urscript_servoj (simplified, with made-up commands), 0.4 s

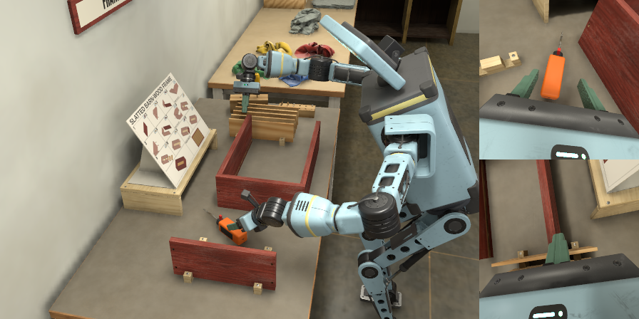R joints 117 24 -73 40 110 -89 -75, 689 -193 167, -1 57 -82, 100 2 0, 0. L joints 111 83 -98 101 -68 26 -34, 559 425 78, 64 -42 -64, -56 -83 -1, 77. Torso joints 365. Base. Camera 236 1593 1117, 22 -81 -55, -97 -24 -3
right: servoj([2.0392, 0.4136, -1.2820, 0.6897, 1.9141, -1.5450, -1.3095])
right: rq_move(255)
left: servoj([1.9386, 1.4558, -1.7153, 1.7694, -1.1928, 0.4573, -0.6000])
left: rq_move(77)
set_torso([0.365])
set_base([0.000, 0.000, 0.0000])

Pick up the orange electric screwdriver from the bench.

left: servoj([1.9132, 1.4059, -1.7177, 1.7224, -1.1769, 0.4310, -0.6184])
set_base([0.000, 0.000, -0.0001])
